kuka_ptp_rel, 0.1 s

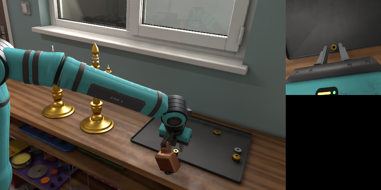R joints 75 5 106 24 57 113, 303 -635 48, 38 -14 -91, -34 -94 0, 34. Base. Camera -474 -572 622, 90 9 -42, 13 -99 6

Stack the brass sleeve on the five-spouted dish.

PTP_REL {A1 0.07, A2 0.19, A3 0.42, A4 0.19, A5 -0.54, A6 -0.38}
